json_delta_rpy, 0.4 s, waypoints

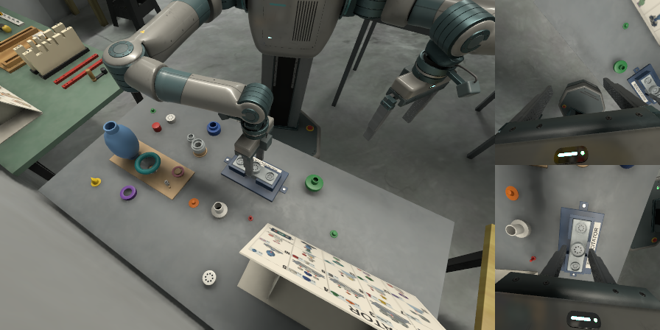R 553 -49 71, 0 0 -100, -93 37 0, 55. L 459 303 212, 0 0 -100, 59 -81 0, 128. Base. Camera 939 13 713, -50 -11 -86, -18 98 -2

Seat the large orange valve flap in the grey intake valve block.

{"right": {"position": {"x": 42.3, "y": -54.0, "z": 31.2}, "rotation": {"roll": -0.1, "pitch": 0.2, "yaw": 0.0}, "grip": 0.34}, "left": {"position": {"x": 0.1, "y": 0.0, "z": -0.1}}}
